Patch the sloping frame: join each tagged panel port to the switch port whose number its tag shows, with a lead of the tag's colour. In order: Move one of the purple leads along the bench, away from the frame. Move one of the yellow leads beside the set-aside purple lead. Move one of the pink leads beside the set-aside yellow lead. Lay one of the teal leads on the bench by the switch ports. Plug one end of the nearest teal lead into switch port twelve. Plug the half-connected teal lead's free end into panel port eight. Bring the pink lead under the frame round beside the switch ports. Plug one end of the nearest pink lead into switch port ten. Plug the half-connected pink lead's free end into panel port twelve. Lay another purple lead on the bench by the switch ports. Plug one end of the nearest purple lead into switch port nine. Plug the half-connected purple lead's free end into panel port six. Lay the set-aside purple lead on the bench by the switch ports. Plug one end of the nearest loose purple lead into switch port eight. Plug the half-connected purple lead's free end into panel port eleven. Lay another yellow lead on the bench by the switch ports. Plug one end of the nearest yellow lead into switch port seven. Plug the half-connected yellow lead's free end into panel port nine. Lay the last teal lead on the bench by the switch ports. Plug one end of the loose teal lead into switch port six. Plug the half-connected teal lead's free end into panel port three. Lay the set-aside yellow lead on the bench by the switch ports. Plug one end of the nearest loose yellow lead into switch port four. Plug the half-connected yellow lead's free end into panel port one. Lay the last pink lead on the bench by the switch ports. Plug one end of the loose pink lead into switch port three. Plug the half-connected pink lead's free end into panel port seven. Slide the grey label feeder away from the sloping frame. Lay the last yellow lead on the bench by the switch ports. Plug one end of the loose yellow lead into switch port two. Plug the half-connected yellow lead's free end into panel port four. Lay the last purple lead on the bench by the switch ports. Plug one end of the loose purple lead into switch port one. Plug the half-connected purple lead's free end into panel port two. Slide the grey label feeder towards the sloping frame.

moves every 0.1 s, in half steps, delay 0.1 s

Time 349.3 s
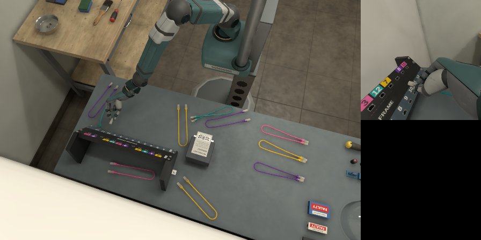C568 R405778366482555418403502523000t516537624i516558626m507545563e492686438

B450500501
B445500501
B448500501
B456500501
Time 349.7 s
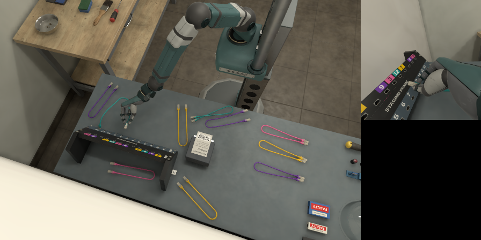C568 R423777359482555418403502523000t516537624i516558626m507545563e510686432

B471500501
R496502502500500500500 B488500501
hold
hold
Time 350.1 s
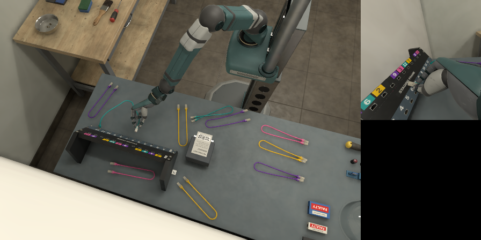C568 R436777355482555418403501522000t516537624i516558626m507545563e522686428

R502498499
hold
hold
Rt500506498
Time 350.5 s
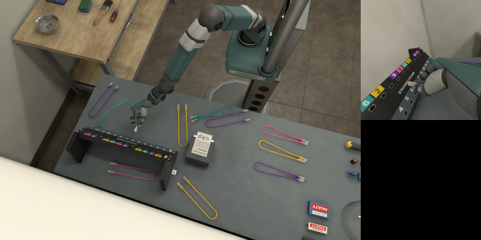C568 R435777355482555418403502522000t516537624i516558626m507545563e522686428

hold
hold
hold
R486496498501500497500
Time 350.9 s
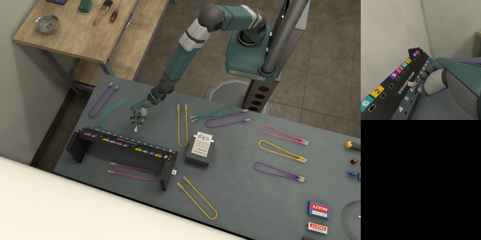C568 R435777355482555418403502522000t515537624i516558626m507545563e522686428

R469490495505502496500
R449484491507502492500
R434482487510502489500
R423480486512504488500t501507498i502491497
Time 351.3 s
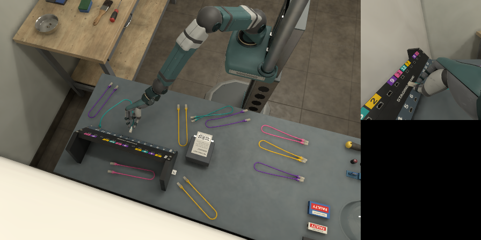C568 R428775353484558420403505524000t515537624i516558626m507545563e521688428

R423480486512502488500t501509497i502490496
R439490482508502489500t501510497i502488496m500500499
R457502478504500494500t502512496i502487495
R474512477t502514496i502486495
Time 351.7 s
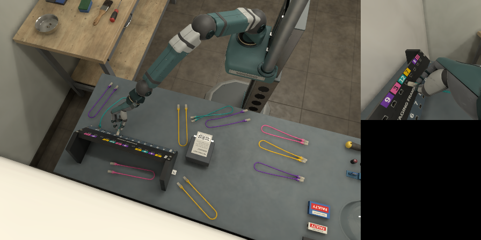C568 R414773349488565425404511526000t515537624i516558625m507545563e515696427

R486514480500498500500t502514495i502485494
R495508489
hold
Rt501511496
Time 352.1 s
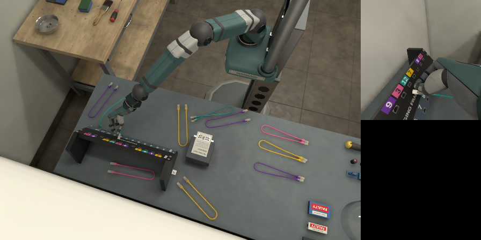C568 R412775346489566425404512525000t516542623i517552623m507545563e513703425

hold
Rt499500501i500502502m499498512
R500500500
Ri500500502
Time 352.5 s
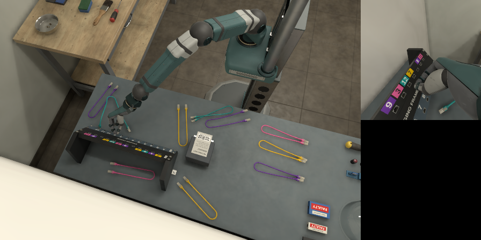C568 R412775346489565425404511525000t516542623i517553624m507544564e513703425

Rt500502501i500497501
Rt500502500i500497499
Rt501509497i502490496m500500498
Rt501515494i502485494m501500497
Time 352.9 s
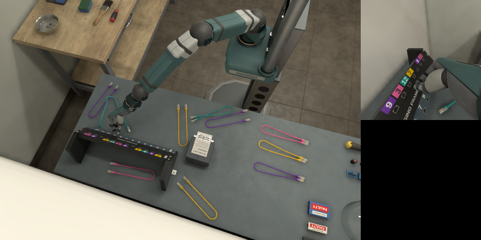C568 R412775346489565425404511525000t515541625i517552626m506543574e513703425

Rt500504499i500498499
Rt500502500i500502501m500500497
Rt500503499m500500499
R503498501t501506498i501496499
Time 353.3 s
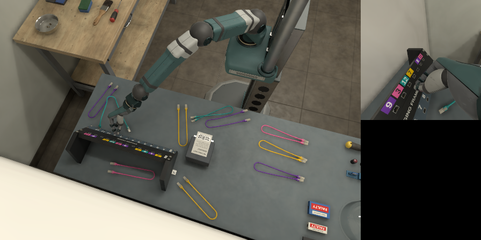C568 R412775346489565425404511525000t515540625i517553626m506543571e513703425

R517498499498498501500t500501499i500499499m500500501
R538498496t500492500i499508500m500500503
R565498493495496503500t500486500i498516501m500500503
R588498490494494505500i499514500
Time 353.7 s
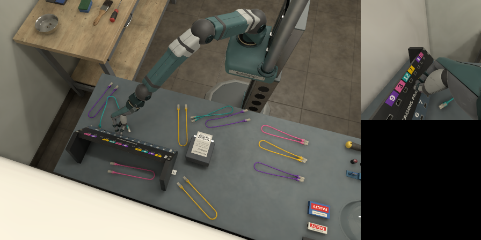C568 R417775345489564424403511524000t515538624i516555626m506543572e515700425

R609498488494490505500
R627498484491490504500m500500501
R636498483491488504500
R639498481489486505500i499500499
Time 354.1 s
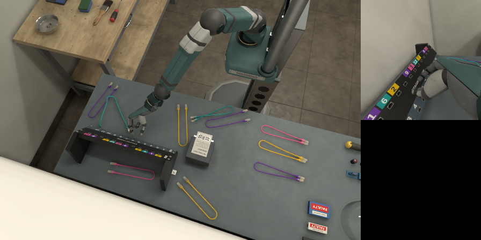C568 R440774343492559420402509517012t515528624i516567626m506543574e524687425

R638500479489486505500
R638500479490484502500
R638500479490484502500
R641498480488482503500
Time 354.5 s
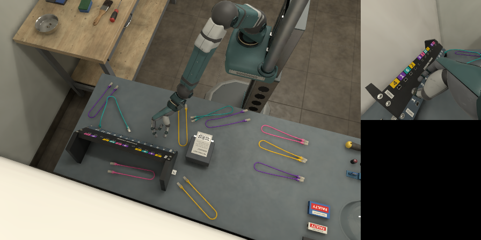C568 R468774340498553415400506506013t515527624i515566625m506543575e534678424

R640498478488482503500
R640498478487480501500
R640500478489478501500
R640500478489478501500t500501500
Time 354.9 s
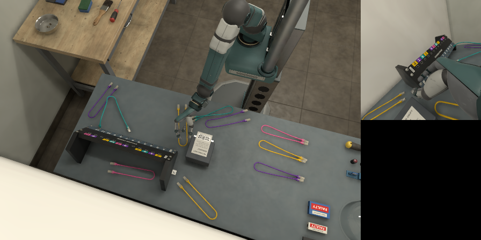C568 R496773337508546411400504493013t515527624i515566625m506543575e544674422

R637500477487478501500
R634498479487478500500
R618500482491480500500
R599500484493482499500
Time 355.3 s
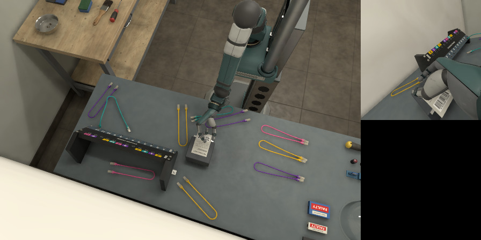C568 R524773334522539410403502477012t515528624i515566625m506543575e553672418

R574500487493486499500
R550500490496490500500
R528500493497494499500
hold
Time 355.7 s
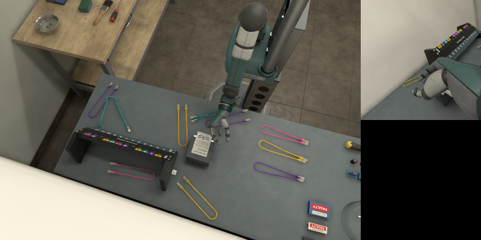C568 R537772332530535411405501469012t515528624i515566625m506543575e558673415

hold
hold
hold
B504500500
B512500500
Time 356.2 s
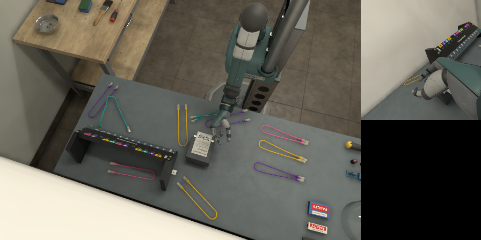C568 R538773332530535411405502469012t515528624i515566625m506543575e559673414

B521500500
B530500500
B538500500
B546500500
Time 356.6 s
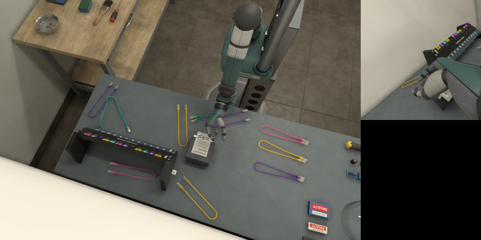C568 R531773334530535411405502469012t515528624i515566625m506543575e551673417

B553500499
B559500499
B563500500
B567500500
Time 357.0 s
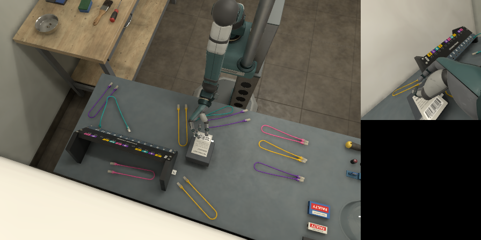C568 R510773341530535411405502469012t515528624i515566625m506543575e531673423

B571500500
B573500499
B574500499
B574500500
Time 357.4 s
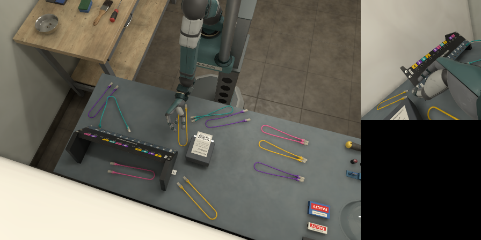C568 R482773350530535411405502469012t515528624i515566625m506543575e503673432

B572500500
B570500500
B567500499
B563500500
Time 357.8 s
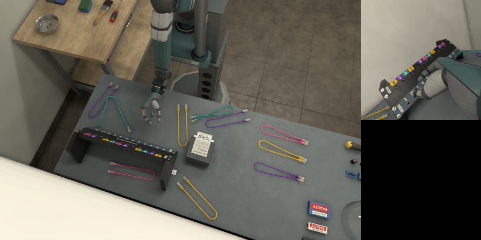C568 R454773359530535411405502469012t515528624i515566625m506543575e475673441

B556500500
B550500500
B543500499
B536500500
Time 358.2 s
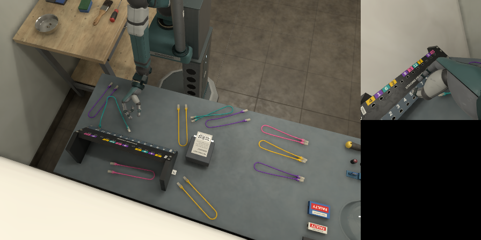C568 R430773366530535411405502469012t515528624i515566625m506543575e452673449

B527500500
B518500500
B510500500
hold
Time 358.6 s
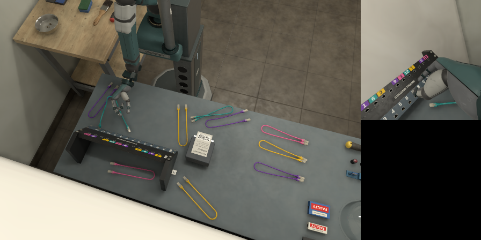C568 R419773370530535411405502469012t515528624i515566625m506543575e440673452

hold
R502502499
R500514500
R498530501
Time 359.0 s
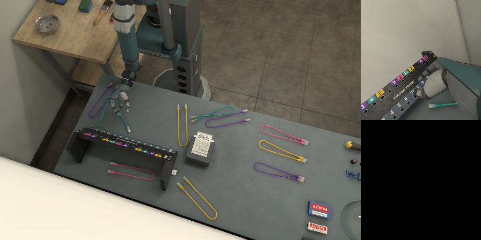C568 R418773370530535411405502469012t515528624i515566625m506543575e439673452

R498552501
R497568499
R497586499500500500500
R497596499
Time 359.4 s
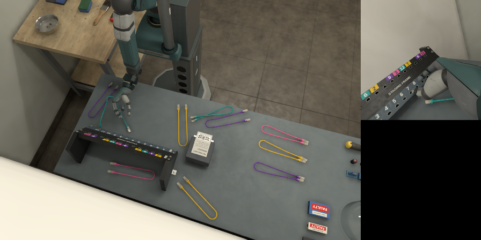C568 R418782370530535411405502469012t515528624i515566625m506543575e437681446

R498592501
R498578501
R498556501
R498538501
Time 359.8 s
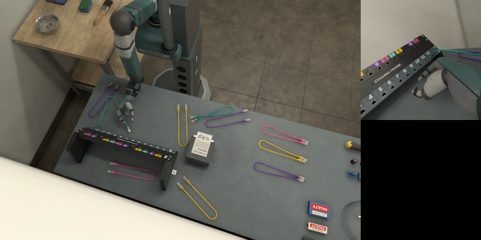C568 R418799370530535411405502469012t515528624i515566625m506543575e433697435

R498518501
hold
hold
hold
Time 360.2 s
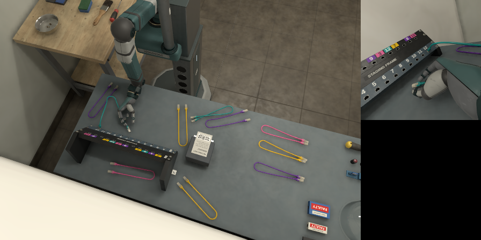C568 R418806370529535411405502469012t515528624i515566625m506543575e432702433

hold
hold
R498500501500500500500
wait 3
R495502489503500501500
R489506476505500502500
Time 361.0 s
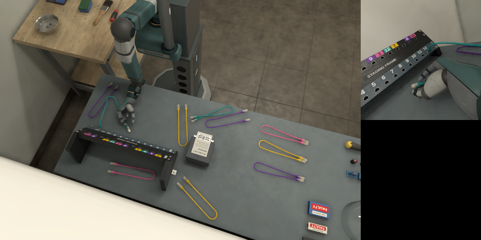C568 R417806370529535411405502469012t515528624i515566625m506543575e432702433

R487510477505500502500
R491516486505500502500
R495516494
R498514496
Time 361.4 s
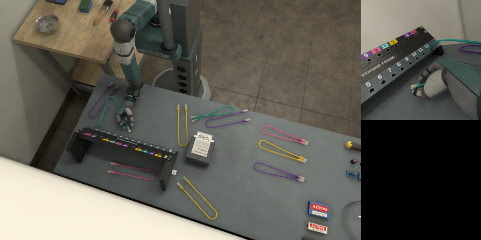C568 R415809366529539413405501469012t515528624i515566625m506543575e431703433

R500510500
hold
Ri500499500
hold
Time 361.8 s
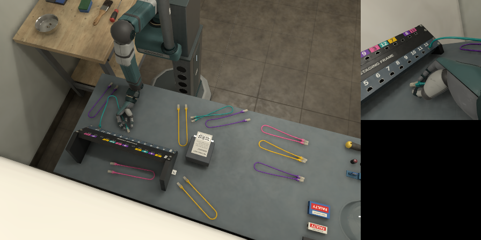C568 R415810365529539413405501469012t515528624i515566625m506543575e431705432

hold
Rt500505500i500496500
hold
Rt500505500i500496500
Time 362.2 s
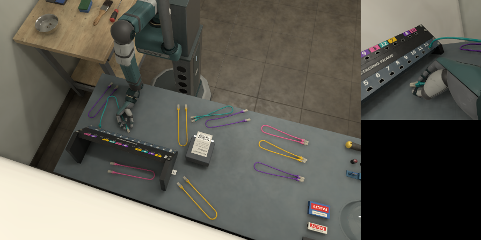C568 R415810365529539413405501469009t515530624i515564625m506543575e431705432

Rt500505500i501495500
Rt500504500
Rt500504500i500501500
Rt500502499i500498499
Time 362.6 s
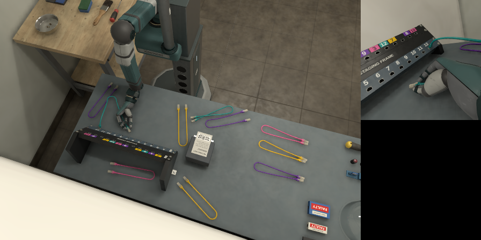C568 R415810365529539413405501469002t516535625i516561626m506543574e431705432

Rt500508497i501491497m500500498
Rt501513495i502485495m500500497
Rt501516495i503483495m500500497
Rt501515495m500500497
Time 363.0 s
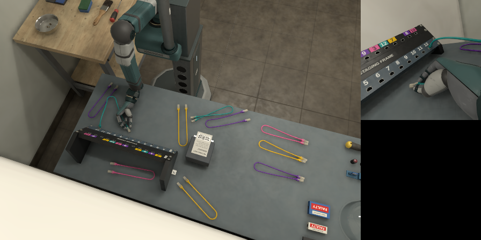C568 R415810365529539413405501469000t516536624i516559625m506543572e431705432

Rm500500497
Rm500500497
Rt501515495i502484494m500500497
hold
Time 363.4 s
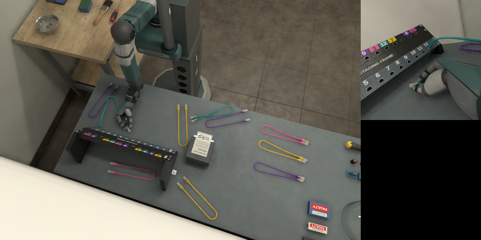C568 R415810365529539413405501469000t516536624i516559626m506544570e431705432

Rm500500497
hold
hold
Rt501516494m500500497
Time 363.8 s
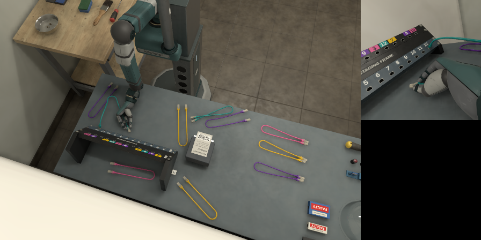C568 R415810365529539413405501469000t516536624i516558625m506544567e431705432

R501498502
R500490504
R498480505t500514495i502487495m500501498
R499466507503500501500t500509497i501491497
R501452506505500502500t500507498i501493498
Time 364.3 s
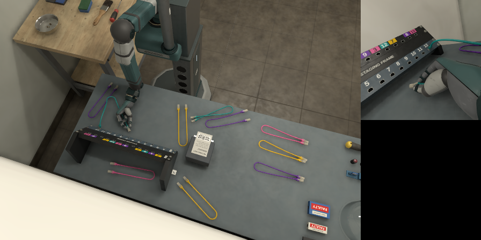C568 R415808366529539413405501469000t516536624i516559625m507544564e431703433

R502438504511498504500
R501424497513496505500
R498414490513496505500
R497414484513496505500
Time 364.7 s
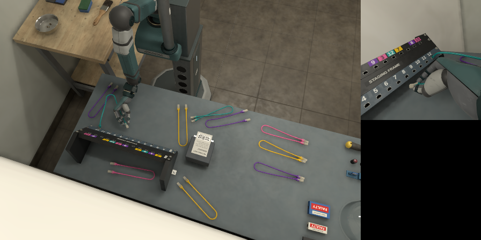C568 R415799367529544415405501468002t515535624i516559626m507545563e433689440

R496422482512496503500
R497434484510496502500
R497452488505498502500
R498470492504498503500
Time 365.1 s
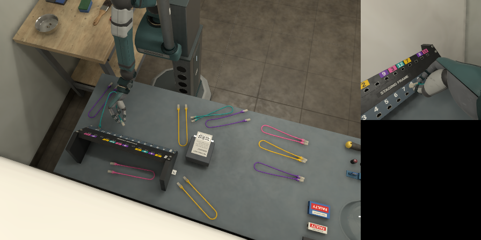C568 R414781364530553421406502466002t515535624i516559626m507545563e438675451

R498486496
R499496498
hold
hold
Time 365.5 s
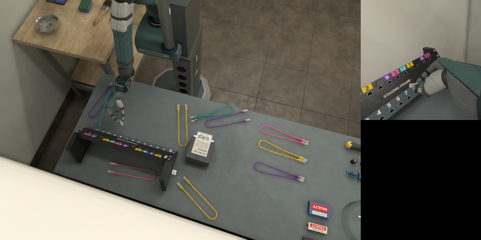C568 R414777363530555422406501465002t515535624i516559626m507545563e439672453

hold
B497500500
B486500500
B470500500
B455500500
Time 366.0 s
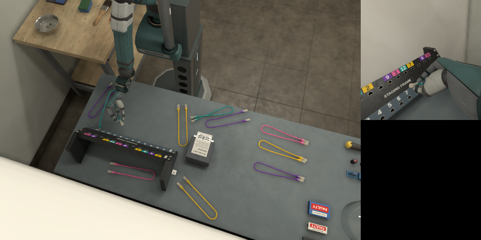C568 R415777362530554422406501465002t515535624i516559626m507545563e441672453

B446500500
B441500500
B441500500
B446500500
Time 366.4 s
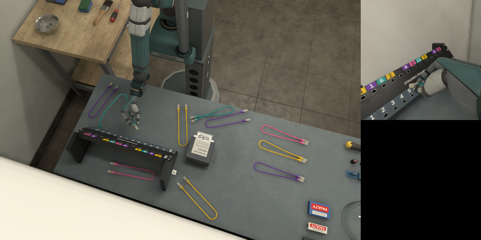C568 R433777357530554422406501465002t515535624i516559626m507545563e461672446

B457500500
B471500500
B487500500
hold
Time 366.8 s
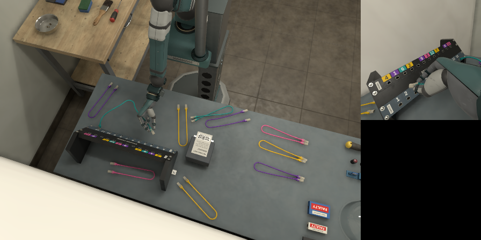C568 R453777350530555422406501465002t515535624i516559626m507545563e478672441

hold
hold
hold
hold
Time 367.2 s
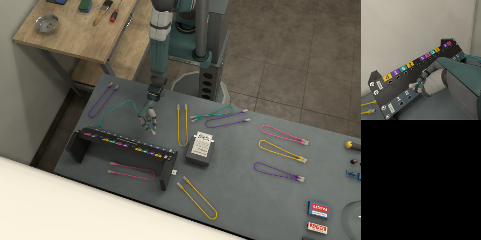C568 R454777350530554422406501465002t515535624i516559626m507545563e479672440

hold
R485500505500502500500
R470500512500506500500
R451500519500510500500
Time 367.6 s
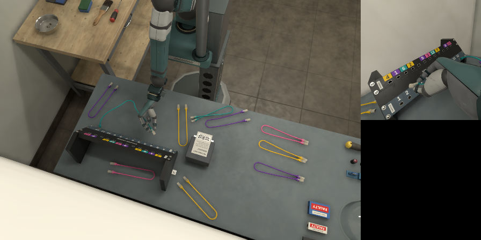C568 R454777350530554422406501465002t515535624i516559626m507545563e478672441

R436500524500514500500
R422500528500516500500
R417500530500518500500
R415500531500518500500
